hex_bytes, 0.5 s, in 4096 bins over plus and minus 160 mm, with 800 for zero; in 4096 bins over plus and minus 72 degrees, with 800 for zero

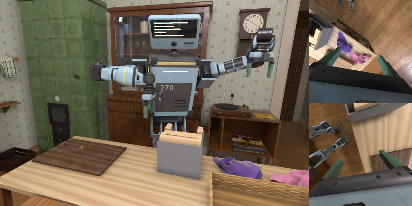R -28 309 1068, 0 100 0, -29 0 -96, 110. L 572 68 1021, 0 100 0, 99 0 10, 110. Base. Camera 543, 0 22 97, 100 -2 0

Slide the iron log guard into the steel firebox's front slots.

done
